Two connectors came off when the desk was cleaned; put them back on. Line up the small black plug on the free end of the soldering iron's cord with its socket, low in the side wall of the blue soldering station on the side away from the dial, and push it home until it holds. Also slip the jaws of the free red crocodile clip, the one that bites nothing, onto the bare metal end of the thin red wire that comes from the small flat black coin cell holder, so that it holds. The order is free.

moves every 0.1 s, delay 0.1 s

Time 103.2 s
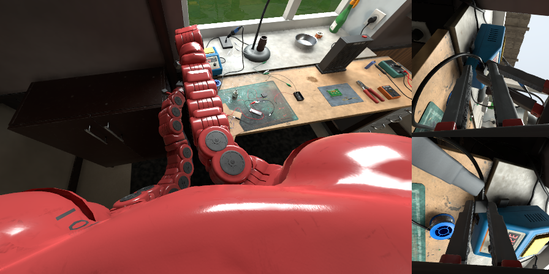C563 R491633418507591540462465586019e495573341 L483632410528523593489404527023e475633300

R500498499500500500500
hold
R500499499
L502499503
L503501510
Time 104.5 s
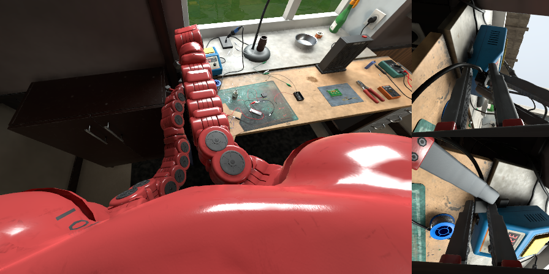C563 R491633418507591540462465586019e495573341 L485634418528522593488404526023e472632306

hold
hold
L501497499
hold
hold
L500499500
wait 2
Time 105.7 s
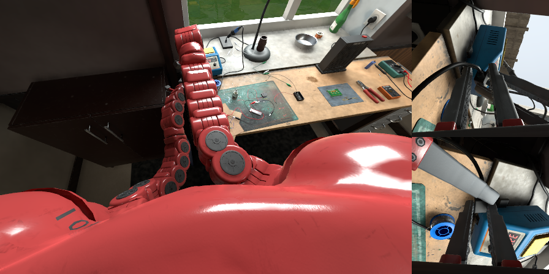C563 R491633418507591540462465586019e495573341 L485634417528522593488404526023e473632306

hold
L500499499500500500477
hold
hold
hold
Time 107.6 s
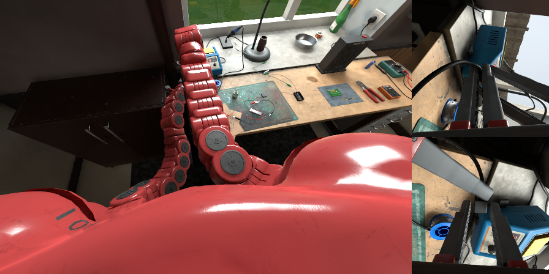C563 R491633418507591540462465586027e495573341 L485634417528522593488404527004e473632305

R499491496 L500498501
R499489498499501500500 L500499503500501500500
R499492504500502502504 L499500508499502500500
R499497512504503508500 L499501515497503499500
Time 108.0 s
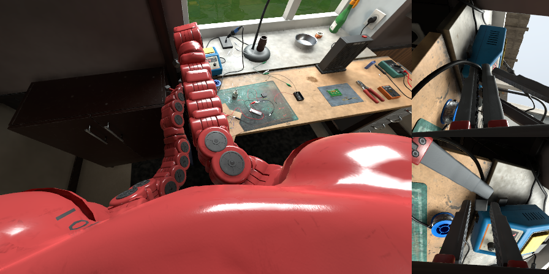C563 R491630417507592540463466586027e495570341 L485634418529523593488404527004e471632307

R500502519507504513509 L499503521495504499500
R500506522507504515500e519512508 L499504525495505498500
R499507524507504514500 L500506527495505498500
R501509526507504513500 L501508527494505498500
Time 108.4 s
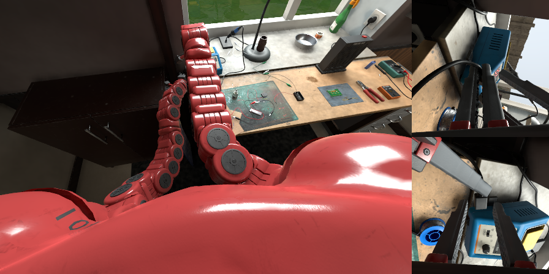C563 R490631424495589546473454585036e501573344 L485635427534527590488406532004e462626317

R501508524507504512500 L501508524494505498500
R501506520506504510500 L500507519495504499500
R501505513504503506500 L499507513496502499500
R501503508 L499504508
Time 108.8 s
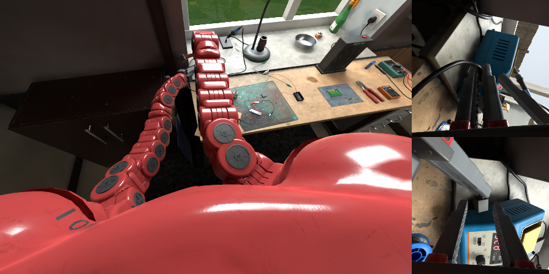C563 R490635433486584553485445582036e506573347 L485639436539532586488409539004e452615327

R501501504 L500502504498501500500
R500500501
hold
L501499498500500500500
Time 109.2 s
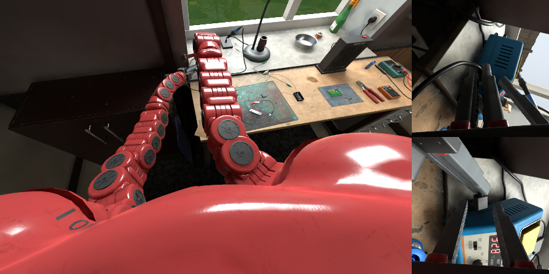C563 R490636435486583554486444582036e507574348 L485640438540533585488409541004e451613330

hold
R500499498
hold
hold
L500498497
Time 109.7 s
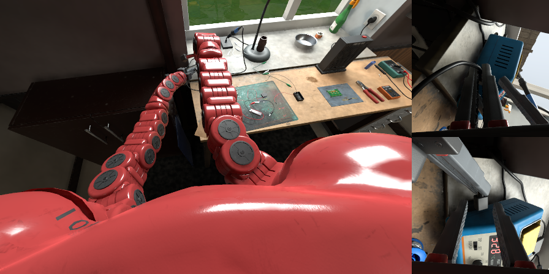C563 R490636435485583554486444582036e507574348 L485640438540533585488409541004e452613330

hold
L500498497
hold
hold
R502500499 L503500498
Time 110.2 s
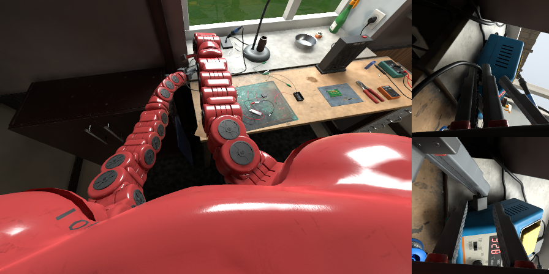C563 R490636435485583554486444582036e507574348 L485640438540533585488410541004e452613329

R504503499 L505501498
R505506500 L507503499
R505506500 L507503499
R505505500 L506503499
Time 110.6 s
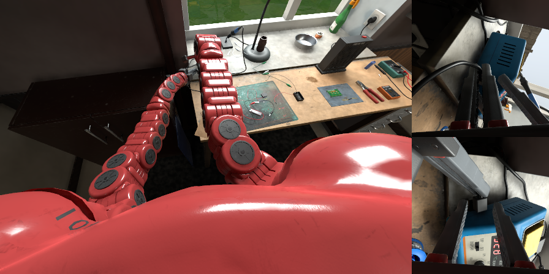C563 R492638436486583554486444582036e508575349 L487642438540533585488409541004e453614330

R504504499 L504502498
R503503499 L503501498
R502501499 L503500498
hold
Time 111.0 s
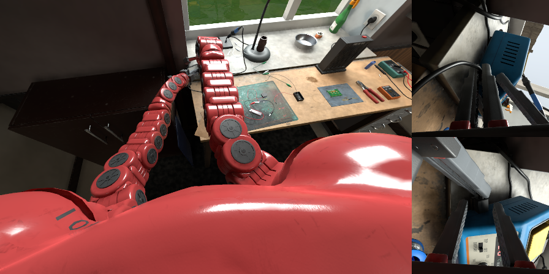C563 R493640436485583554486444582036e509576349 L488643438540533585488409541004e454614330

L502499498
R501498498
hold
hold
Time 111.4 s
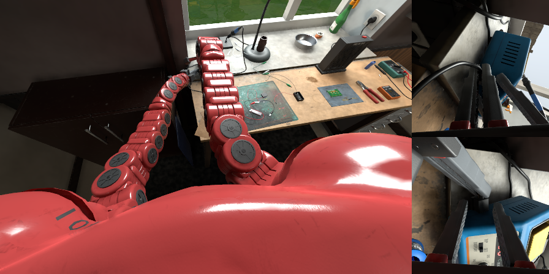C563 R493640436485583554486444582036e509576349 L488643438540533585488409541004e454614330

R500500498500499500492
R501501497500499499500
R501502497
R501503497
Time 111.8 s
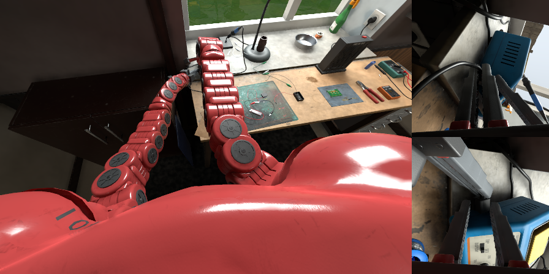C563 R493641436486583554485444582028e509576349 L488643438540533585488409541004e454614330

R501503498
R501503498
R500503499
R500504499 L501499498
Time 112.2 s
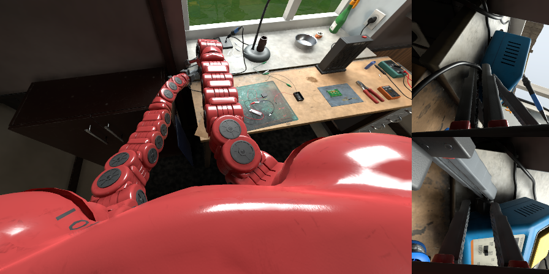C563 R493643436486583554485444582028e509577349 L488643438540533585488409541004e454614330

R500505499 L501500498
R500507500
R500508500
R500509500
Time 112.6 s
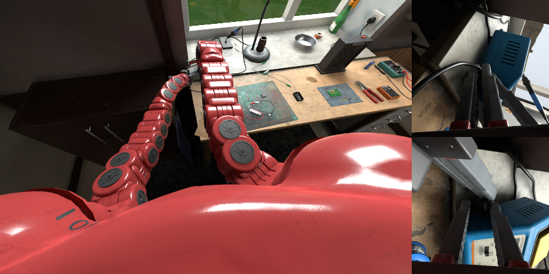C563 R493643436486582555485443581028e509578350 L488643439540533585488409541004e454615331

hold
hold
R500511499 L501500500
R501512499 L501500501
R501514499 L501500501
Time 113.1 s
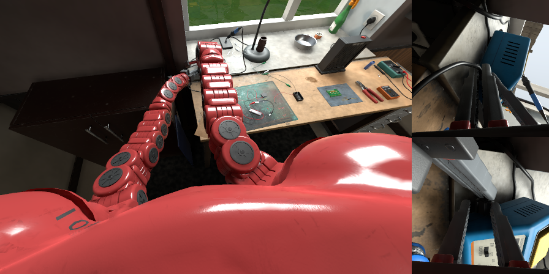C562 R493643437486581556485442580029e509578350 L488643439540533586488409540004e454614332

R501515499 L501500501
R501516499
L501501502
hold
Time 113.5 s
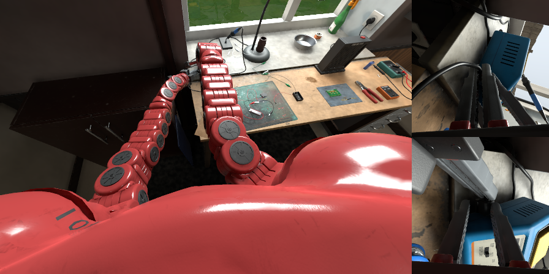C562 R493643438486581557486441580030e508579350 L488643440540533585488409541004e454614333

hold
hold
R501513498 L501500500
R501509498 L501500499
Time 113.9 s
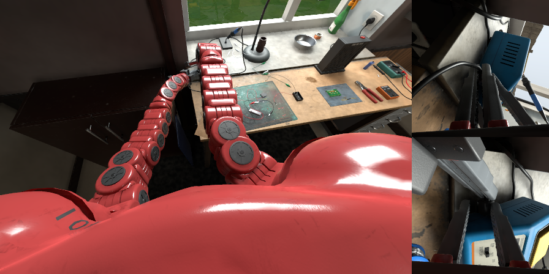C562 R493643438486581557486441579030e508579350 L488643440540533585488409541004e454614334

R501505498 L501500498
R501501497496499500500
R501498497 L502499497
R501495497498500500504
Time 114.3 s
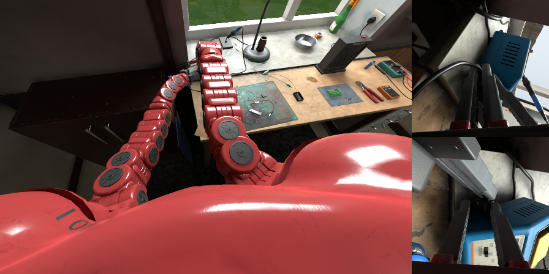C563 R493642436485582555485443581029e509577349 L488643439540533585488409541004e454614331

R501493498 L501498496
R501492499499501501508
R501493500 L501497497
R501495500
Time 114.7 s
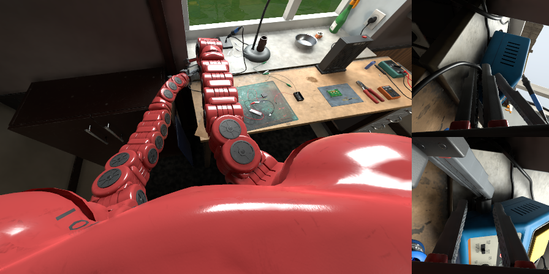C563 R493641436486583554486444582036e509576349 L488643438540533585488409541004e454614330

L501497497
hold
R500498497
hold
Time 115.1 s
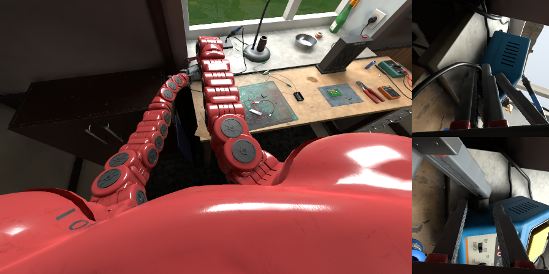C563 R493640436485583554486444582036e510576349 L488643438540533585488410541004e454614330

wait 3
R501499498
hold
R502499498
hold
hold
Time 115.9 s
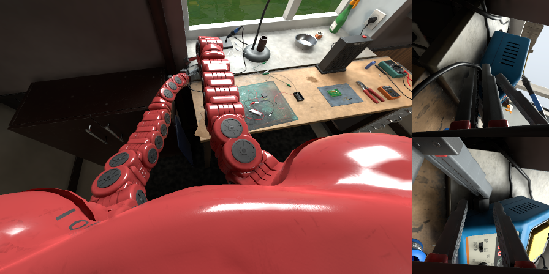C563 R493640436485583554486444582036e510576349 L488643438540533585488410541004e454614330

hold
L501496497
hold
L501495497
hold
L501495497
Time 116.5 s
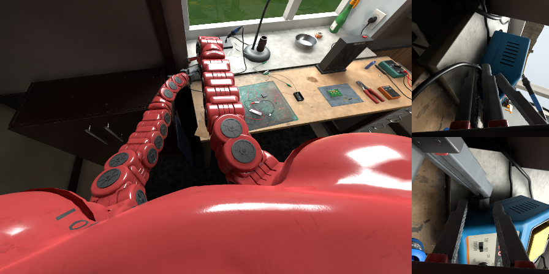C563 R493640436485583554486444582036e510575349 L488643438540534585488410541004e454614330

hold
hold
hold
L500498497
L500500497501500500510
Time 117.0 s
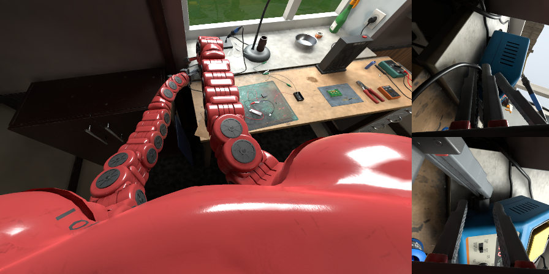C563 R493640436485583554486444582036e510575349 L488642438540534585488410541004e454614330

L500500498501500500508
hold
hold
hold
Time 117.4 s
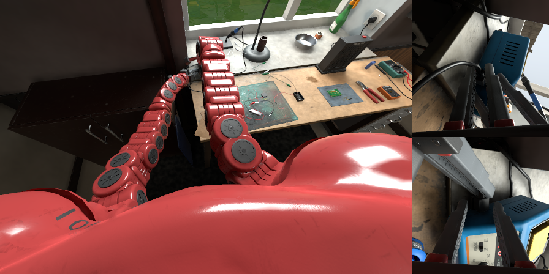C563 R493640436485583554486444582036e509576350 L488643438540533585488409540012e454615330

R500497497 L500499498
R500495496 L500498497
R500490494e498505496 Le499500500
R501486493e498510494 L500497496e499501501
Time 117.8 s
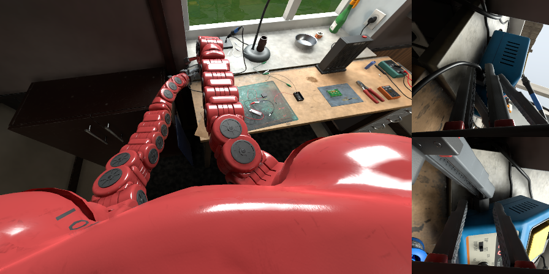C563 R493640436485583554486444582036e509575349 L488643438540533585488409540012e454615330

R502482491e498508492 L501496493e497498496
R503476490500501500504 L501494489500500500503
R503473488 L500492485
R505472486500500500509 L500490483500500500510
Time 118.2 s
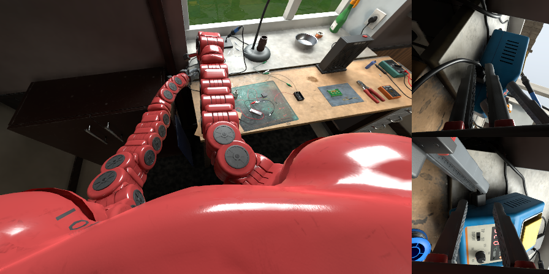C563 R494631432485583554487444582039e508576345 L488641436540533585488409541015e453614327

R506470488 L501486480500501500500
R508470488500500500505 L502481476500501500512e509507479
R510469489 L502477475e520511476
R511471489 L500475476500500499511
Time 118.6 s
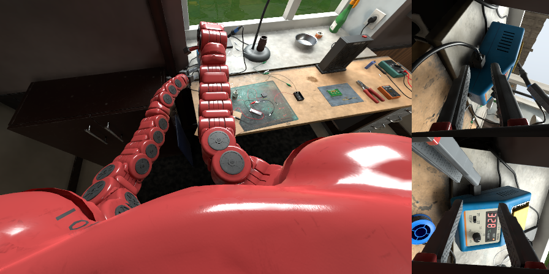C563 R496621428485583554486444582050e509574341 L489636428541533585489409541034e456616319

R512476491 L500477478
R510480494 L500480481500500500505e522505489
R507486496 L501485486e516504494
R506491497 L502490491e510504498
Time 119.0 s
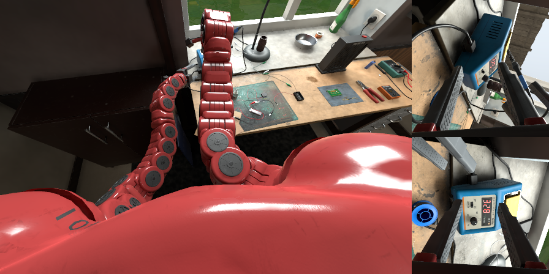C563 R500612426485582555486444581050e511570341 L488628421540533585488410541050e465618314

L502494495e504502499
Le501502500
R501499498 L501498499
hold
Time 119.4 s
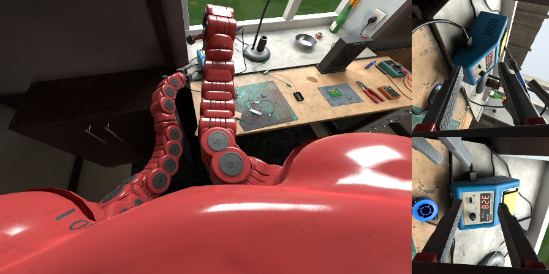C563 R501611425485583554486444582050e511570341 L488627419540533585488409541050e466618313

hold
R500499499
hold
R499499500
L500499500
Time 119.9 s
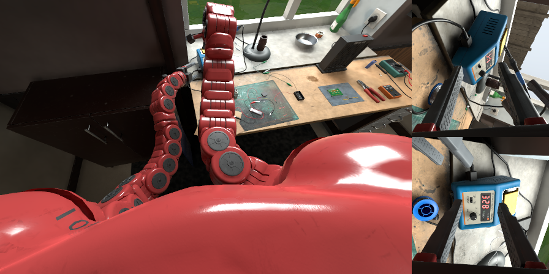C563 R501610425486583554486444582050e511569341 L488626419541533585488409541050e466617313

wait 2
R500499499
hold
R501500499500498499500
R503503498499496497500
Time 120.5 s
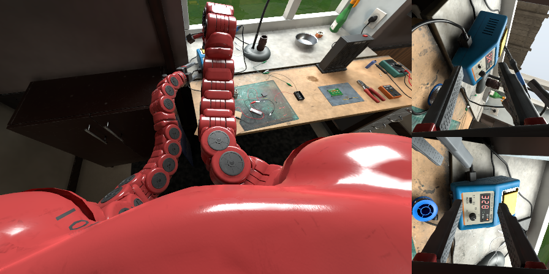C563 R501610425485583554486444582050e511569341 L488626420541533585488409541050e466617313

R506506498498492495497
R508509497498488492500
R511511497498485491500
R512512497497484490500
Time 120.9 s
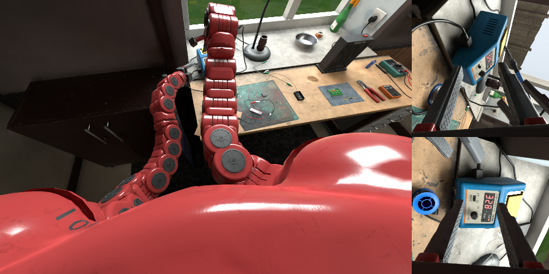C563 R503613425486585551472448580047e513570342 L488626420541533585488409541050e466617313

R512511497497484490497
R511511496497484489500
R512511496497484490500
R512511497497484490500
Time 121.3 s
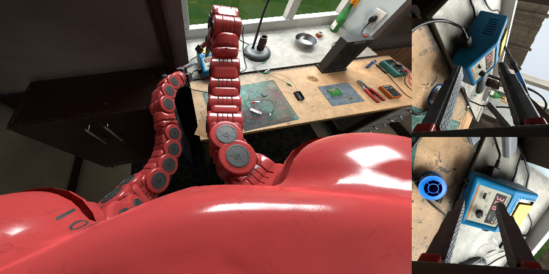C563 R508618423488589543446457573044e517572346 L488626419541533585488409541050e466617313

R512511497498485490496
R512511496498485489500
R512511496497484489500
R512511497497484490500
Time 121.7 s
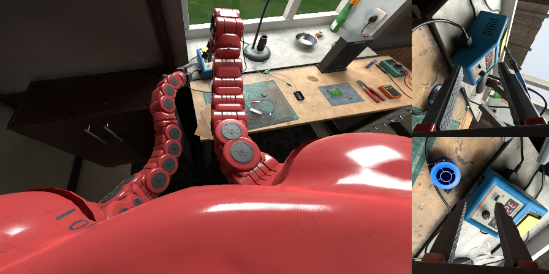C563 R512622423492592539430467563040e519573348 L488626419541533585488409541050e466617313

R512512497497484490497
R512512497497484490500
R511513497497484489500
R511514498497485489500
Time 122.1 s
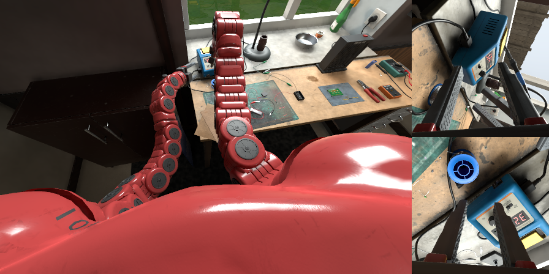C563 R516627422497594534414480547037e520574350 L488626419541533585488409541050e466617313

R510517499498485489496
R510519501498484490500
R508518502498485491500
R507514502498489493500
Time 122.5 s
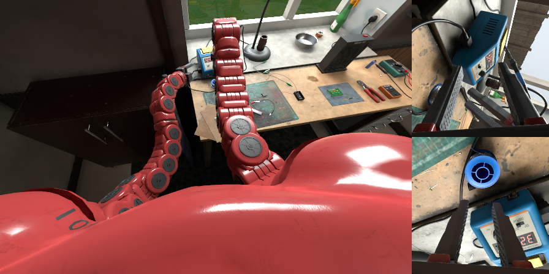C563 R520635422503595531404494528033e520577352 L488626419541533585488409541050e466617313

R505509500499493495500
hold
hold
hold
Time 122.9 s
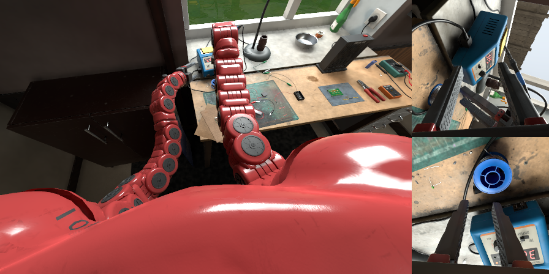C563 R522638423506595530402500520033e520577353 L488626419541533585488409541050e466617313

R500499499500500500500
hold
R500499499
R500503500
R499509501500499500500
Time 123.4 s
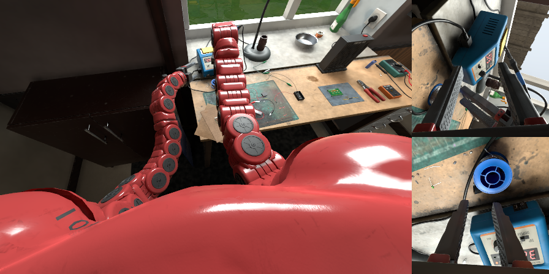C563 R522638423506595529402500520033e520577353 L488626419541533585488409541050e466617313

R500513502
R501515502
R501514501
R500513500
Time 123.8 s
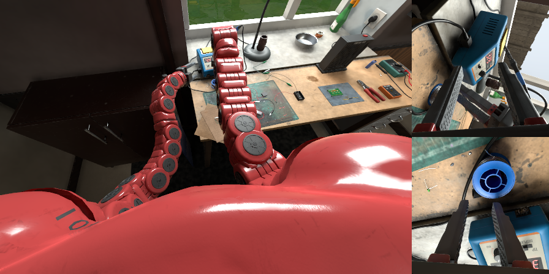C563 R522643424506596529402500519033e521577354 L488626419541533585488409541050e466617313

R500512498
R500509499
R500506500
R500503499
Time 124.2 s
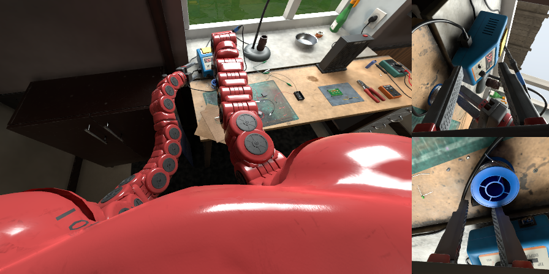C563 R522648425506595529402500519033e521577355 L488626419541533585488409541050e466617313

R501502497
hold
hold
hold
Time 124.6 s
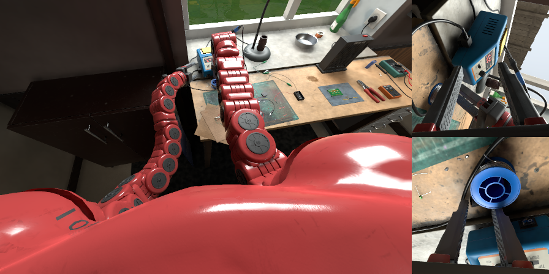C563 R522649425506595530402500519033e521577355 L488626420541533585488409541050e466617313

R501501497500500500487
hold
hold
hold
R500502497
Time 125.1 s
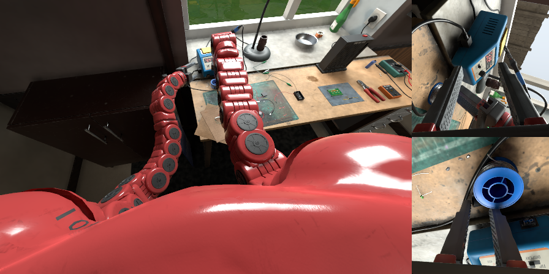C563 R522648425506595530402501519025e521578355 L488626420541533585488409541050e466617313

R500502497500500501492
hold
hold
hold
R500502497499500500510
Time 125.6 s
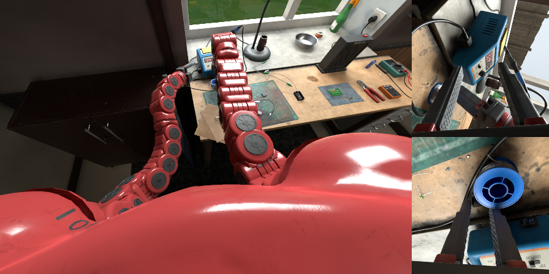C563 R522648425506595530402500519025e521578355 L488626420541533585488409541050e466617314

R500502497499500500507
hold
hold
R500500497500500498500
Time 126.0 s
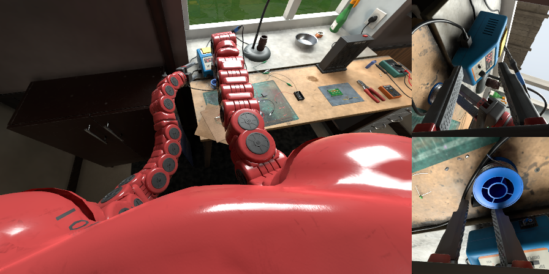C563 R522649425506595530402500519032e521577355 L488626420541533585488409541050e466617313

R500498497501500493500
R500498497502500491500
R499499496
R500498497501500498500
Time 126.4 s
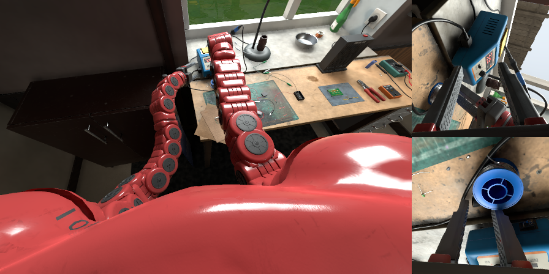C563 R522648425514594531402508519032e517582353 L488626419541533585488409541050e466617313

R501499497
hold
R500499498500500500488
hold
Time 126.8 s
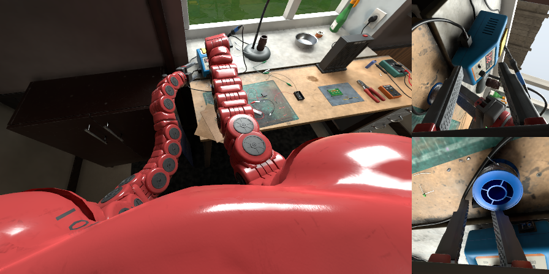C563 R522648424514594531402509519032e517582353 L488626419541533585488409541050e466617313

hold
hold
R500499499
R500499499500500500493
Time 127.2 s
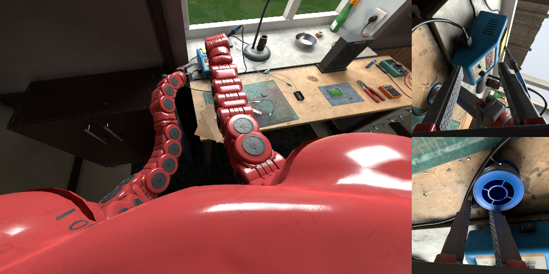C563 R522648424514594531402509519025e517582353 L488626419541533585488409541050e466617313

hold
R500499498500500500504
hold
hold
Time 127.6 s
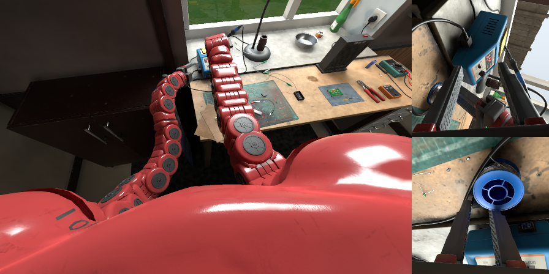C563 R522648424515594531402509519025e517582353 L488626419541533585488409541050e466617313

hold
hold
R500498499500498500500
R500497500500496500500
R501496502500491500500
